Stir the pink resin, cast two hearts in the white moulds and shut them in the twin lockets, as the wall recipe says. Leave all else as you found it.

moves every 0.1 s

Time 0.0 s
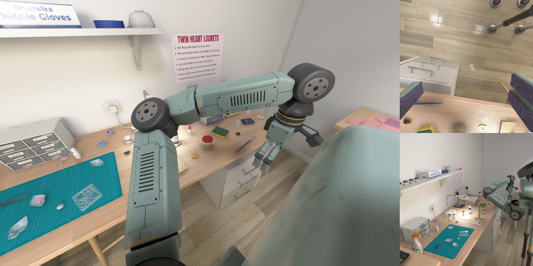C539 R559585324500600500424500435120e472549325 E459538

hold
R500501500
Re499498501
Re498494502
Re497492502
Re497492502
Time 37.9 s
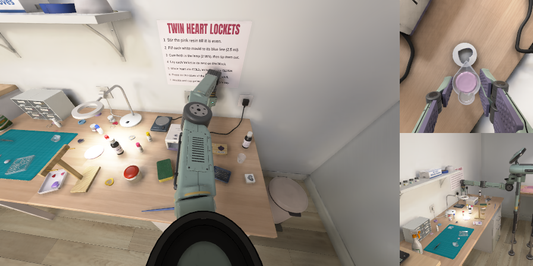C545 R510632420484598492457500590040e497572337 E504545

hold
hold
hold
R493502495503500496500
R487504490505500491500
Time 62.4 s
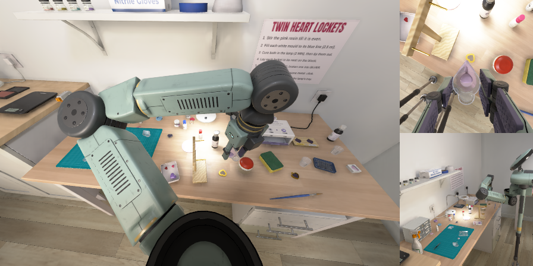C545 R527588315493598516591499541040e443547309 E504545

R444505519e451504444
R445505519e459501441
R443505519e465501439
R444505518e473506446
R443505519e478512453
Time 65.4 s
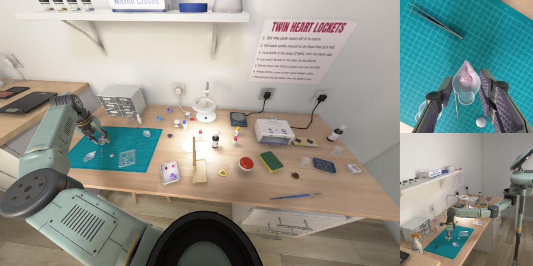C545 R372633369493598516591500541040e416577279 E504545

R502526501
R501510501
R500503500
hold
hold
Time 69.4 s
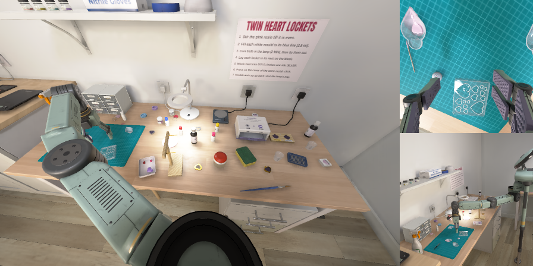C545 R372626369500600500591501541079e423572297 E504545

B492459499
B493462500
B493465500
B493469500
B494473499
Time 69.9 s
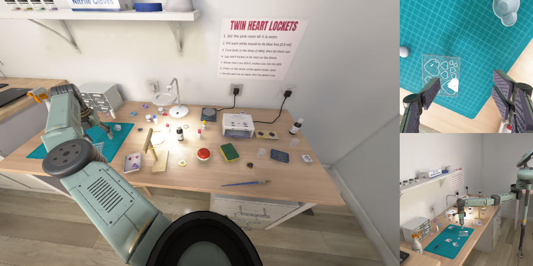C545 R372626369499600500591501541079e424572297 E504545

B496479500
B498485500
B499492500
hold
hold
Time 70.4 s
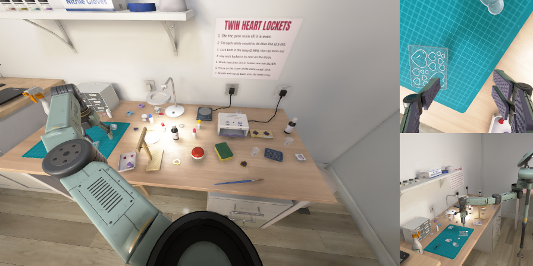C545 R372626369499600500591501541079e425572296 E504545

hold
hold
hold
R509499491500505500500
R519497481500511500500
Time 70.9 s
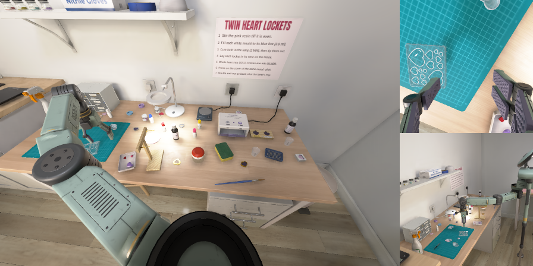C545 R375626367499600499593501536079e423572293 E504545

R527495470500516500500
R534494465500520499500
R539494461500523499500
R543493458500524499500
R545492455499525499500
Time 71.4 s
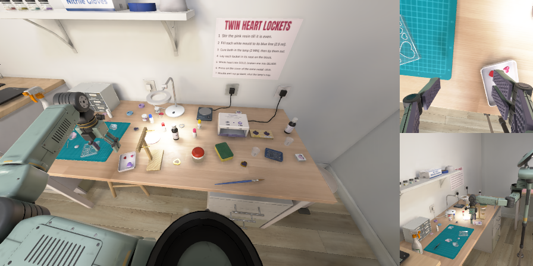C545 R394623347498600500600502499079e412572262 E504545

R546492454499526499500
R545492456499526498500
R546493456499527498500
R547492458499528499500
R550492460499529499500e506489463
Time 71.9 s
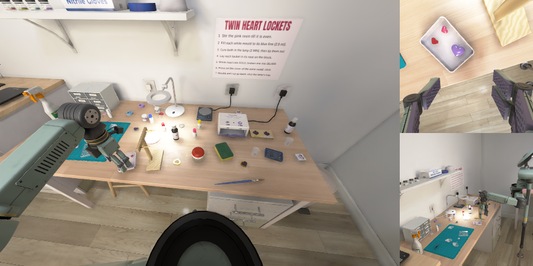C545 R418619325498600501588502452079e412571237 E504545

R553492465499529499500e507484471
R555492470499530499500
R558491477499532498500
R560490484499533498500
R561490493499533499500
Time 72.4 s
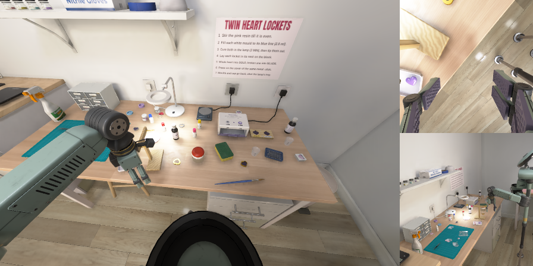C545 R448614312499600501549501413079e414566229 E504545

R562491501499533499500
R560492509499532499500
R560491516499532499500
R559491522500531499500
R557492528500529499500
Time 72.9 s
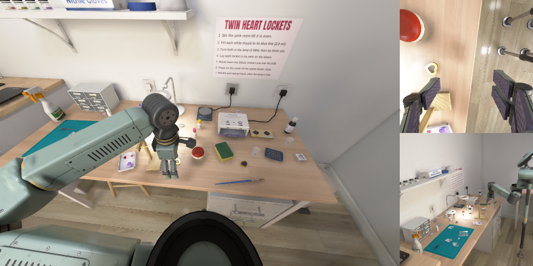C545 R479609319499600500493500400079e413562255 E504545

R555492532500528499500
R552493534500526499500
R552492536500526499500
R550493536501525499500
R552493538501526499500
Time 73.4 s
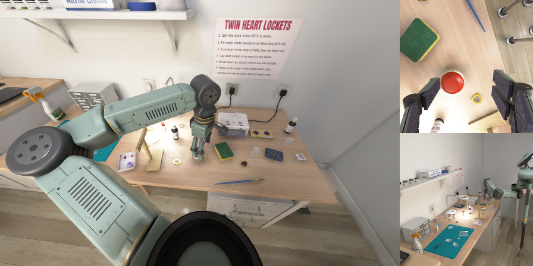C545 R506605337500600500448499414079e426557292 E504545

R551493537501526500500
R551499537501527500500
R548510535501529499500
R540527529500529499500
R525544518501525499500
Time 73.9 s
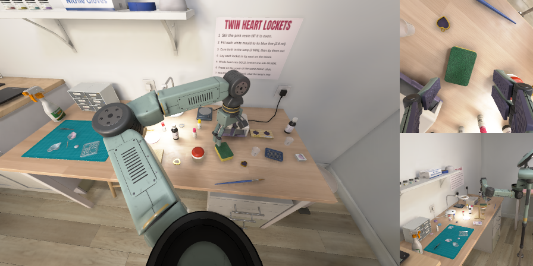C545 R530611353499600499413499450079e447560318 E504545

R512549509501520499500
R504543504501515500500
R501528502501509500500
R500513500
hold
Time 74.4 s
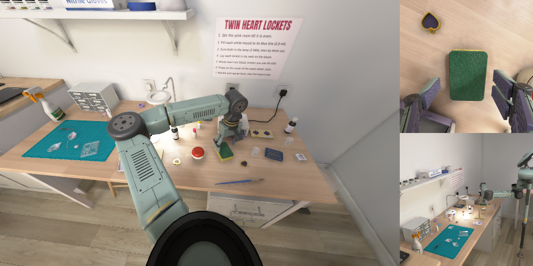C545 R532627355500600500405500467080e449570321 E504545

hold
hold
hold
R499510500
R499520501500501500500
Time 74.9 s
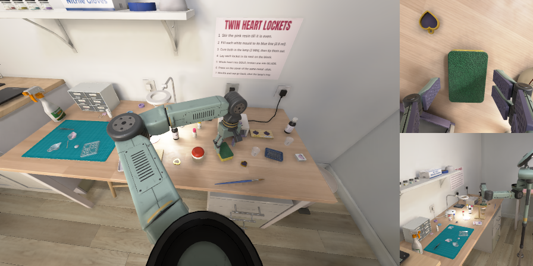C545 R532630355500600500405500467079e449571321 E504545

R499525501500502500500
R499522501
R499514500
hold
hold
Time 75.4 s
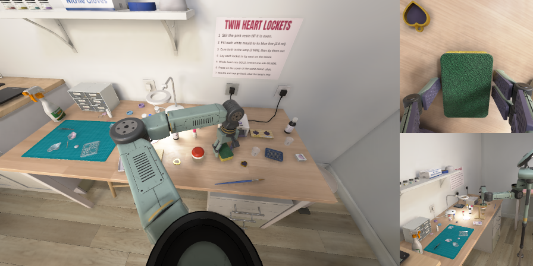C545 R532637355500600500405500469080e448575321 E504545

hold
hold
R500500500500501500481
hold
hold
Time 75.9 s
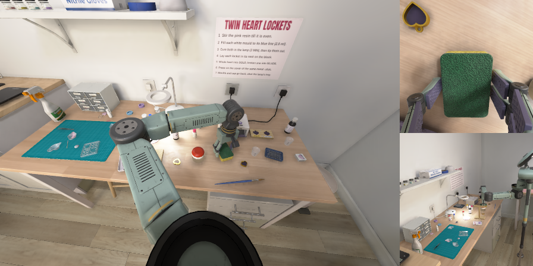C545 R532637355500600500405500470069e448575321 E504545

hold
hold
hold
hold
hold
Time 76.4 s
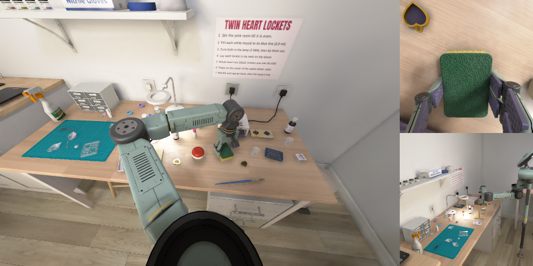C545 R532637355500600500405500470061e448575321 E504545

R497497496
R493494491
R489494487
R488498484
R490503487
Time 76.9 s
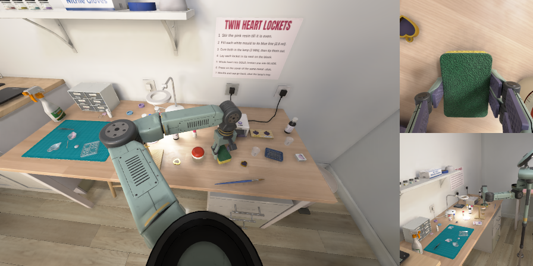C545 R527635350500600500405500470061e444574317 E504545

R494506492
R497505497
hold
hold
hold
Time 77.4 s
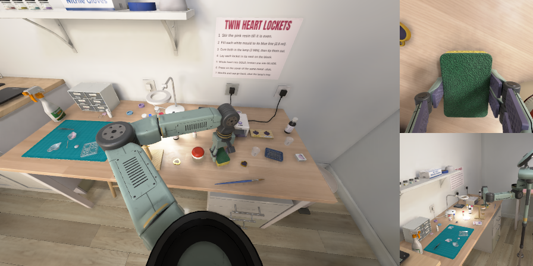C545 R526637348500600500405500470061e442575316 E504545

R501500500500500500519
hold
R500500500
hold
hold
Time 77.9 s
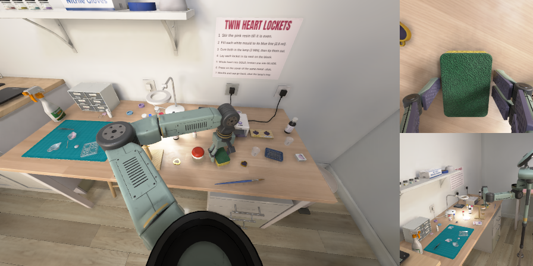C545 R526637348500600500405500470080e442574316 E504545

hold
hold
hold
R500487500
R500473500
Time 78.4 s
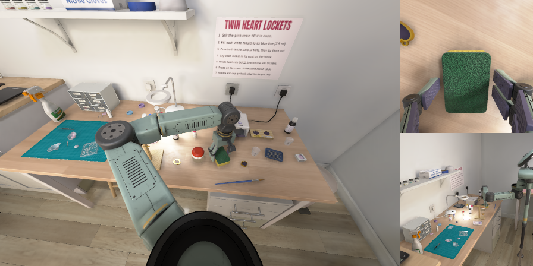C545 R526633348500600500405500470080e442573316 E504545

R501460501502501500500
R504455504506503501500
R513468516513508503500
R524491530520512505500
R530508539524514505500
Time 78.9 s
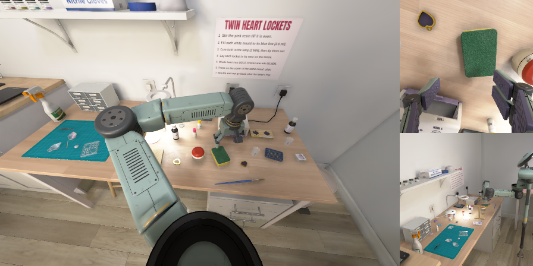C545 R533619357497597522402501482080e447563318 E504545

R531515541525515503500e521503516
R530517540524514502500e516509514
R528517538524514501500
R524515531520512500500
R517511522514508500500
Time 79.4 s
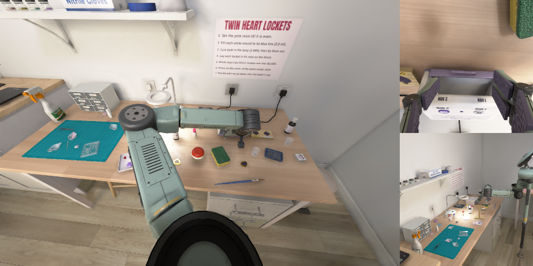C545 R547628375503582557400500506080e456566325 E504545

R509506512508504500500
hold
R500501500
hold
hold
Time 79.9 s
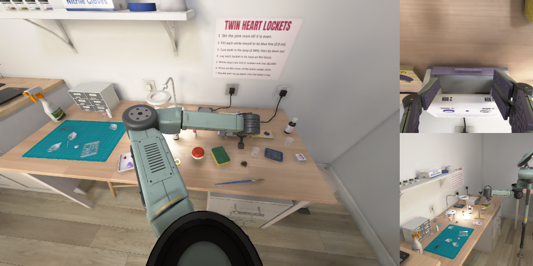C545 R549629377505579561400500508080e458567326 E504545

hold
hold
hold
R499500501
hold
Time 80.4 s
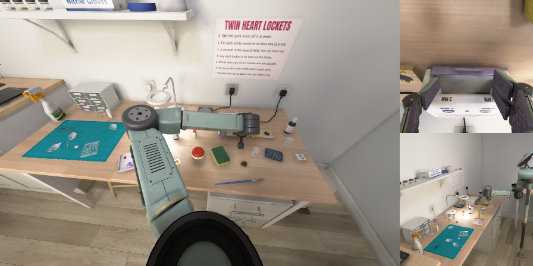C545 R549629377505579561400500508080e457567326 E504545

hold
hold
R500507505500501500478
R500514509
R499517511500502500500
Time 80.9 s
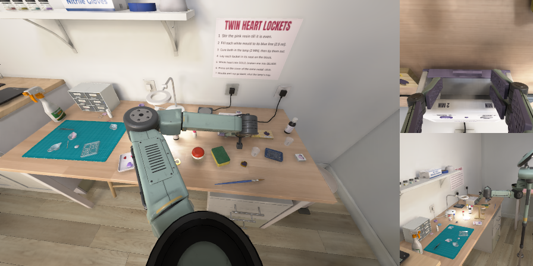C545 R549632380505579561400500509069e458568326 E504545

R500514509
R499508506
R500503502
hold
R499502501500500500500
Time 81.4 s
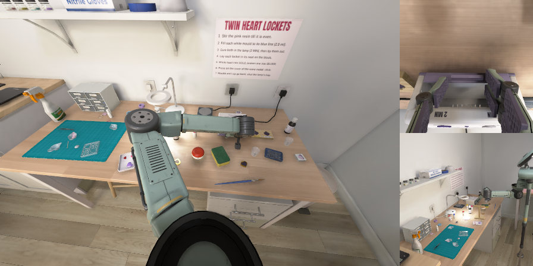C545 R549635382507579561401500511058e457570326 E504545

hold
R499502501500500500487
hold
hold
R499502501
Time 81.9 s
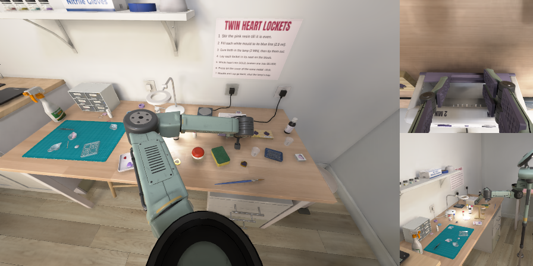C545 R548635382508579561401501511050e457571326 E504545

hold
R500502501500499501493
hold
hold
R499502493
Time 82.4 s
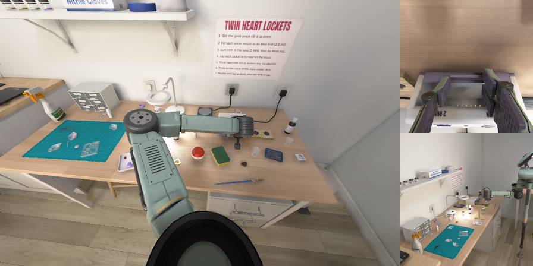C545 R548635382508579561401501511049e457571326 E504545

R498502484
R498502478
R498503477
R498503477e499503499
R498503477
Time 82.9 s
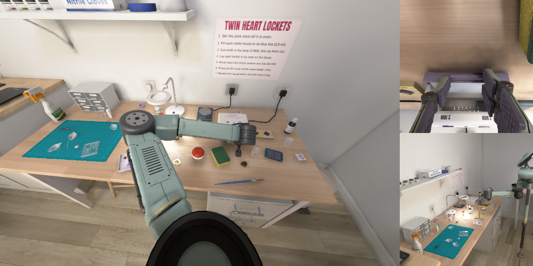C545 R547635371508578562401501511049e454571324 E504545

R498503478
R498503480
R499502486
hold
hold
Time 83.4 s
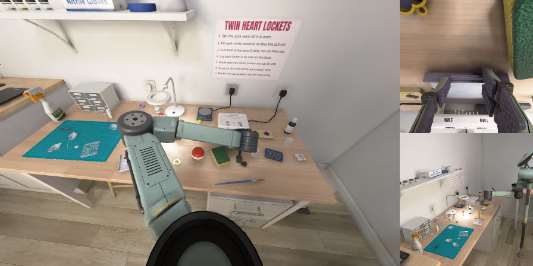C545 R547635364507578562401501511049e453571324 E504545

hold
hold
R500500500500500500500
hold
hold
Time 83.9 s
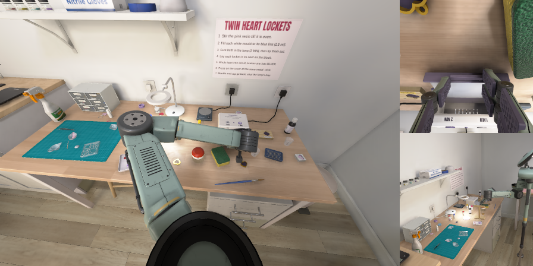C545 R546635364507578562401501511049e453570324 E504545

hold
R500501500500500500510
R500501500500500500507
hold
hold
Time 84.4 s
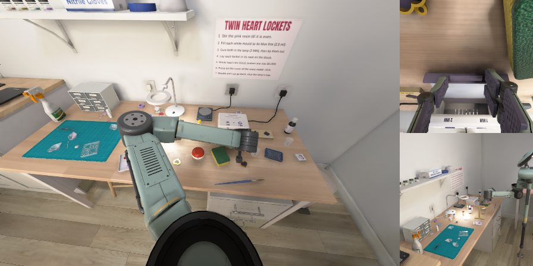C545 R546635364507578562401501511056e453570324 E504545

hold
hold
hold
hold
R501500499499500501500
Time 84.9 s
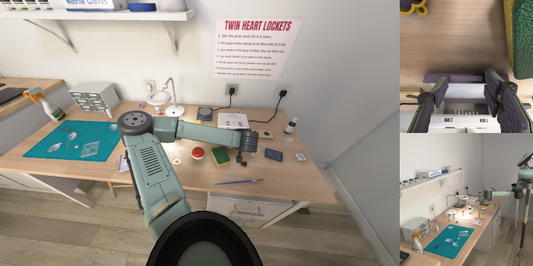C545 R546635364507578562401501511056e453570324 E504545

hold
hold
hold
R500487500
R504474499499499500500
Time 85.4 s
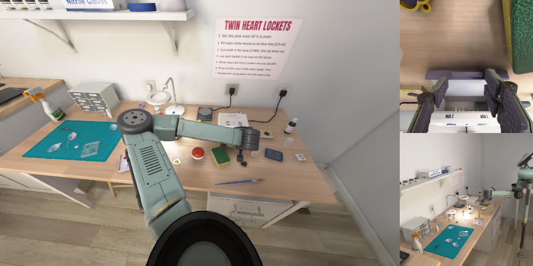C545 R547632364507579561401500511056e454569324 E504545

R519470495495498500500
R537475492491498501500
R550486491488498501500
R555495489487497501500e557504524
R557499488487497500500e560506520
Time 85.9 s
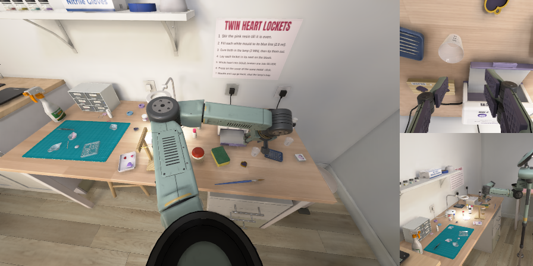C545 R569623359503589545400500506056e474564332 E504545

R556501488487497500500e559506515
R557500488487497500500e560506511
R557500488487497500500e559508507
R557501489487498500500
R556501489488498500500
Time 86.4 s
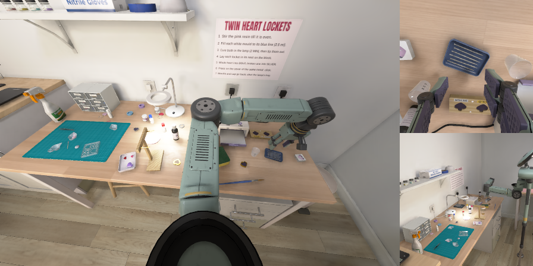C545 R599624352500597522400500501056e506568337 E504545

R556501489488497499500
R555501489488497499500
R554504490488497499500
R550510491489497499500
R533518494493498499500
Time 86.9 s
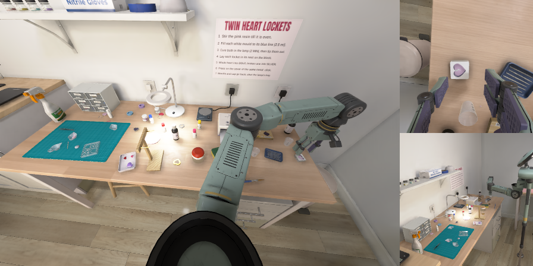C545 R625626347499600502400499495056e537572330 E504545

R513523498
R502517501
hold
hold
hold
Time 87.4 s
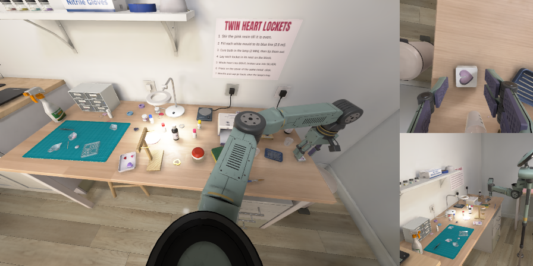C545 R628632346500600500400500495056e540575329 E504545

hold
hold
R500508501500500500491
R500516501
R500519500
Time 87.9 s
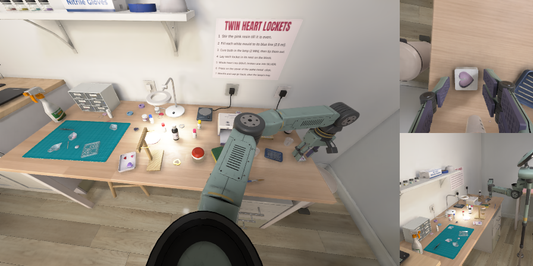C545 R628636346500600500400500495048e540577329 E504545

R500516500
R499509500
hold
R500500500
hold
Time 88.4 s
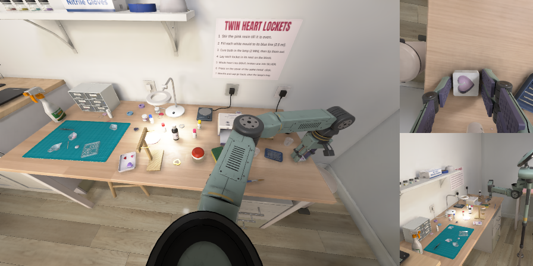C545 R628639346500600500400500495047e539579329 E504545

hold
R500500500500501500487
hold
hold
hold
